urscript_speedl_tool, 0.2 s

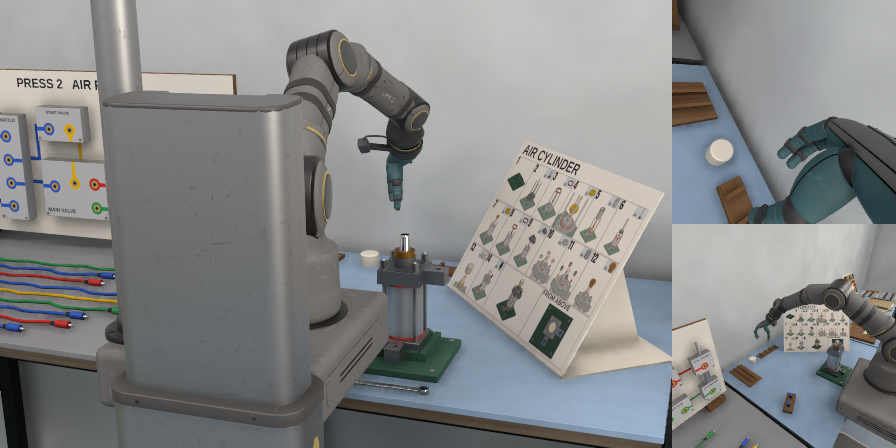R 102 469 1803, 0 100 -1, -1 1 100, 52, tips 12 7 105, 18 72 105, 3 72 105. Base. Camera 1414, -1 27 96, 100 2 0

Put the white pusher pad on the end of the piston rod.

speedl(in_tool([0.133, 0.138, 0.177, -0.02, 0.00, 0.27]), a=5)
rq_move(93)
set_thumb([0.000, 0.000, 0.000])
set_index([0.000, 0.000, 0.000])
set_middle([0.000, 0.000, 0.000])
set_base([0.000, 0.000, 0.00])
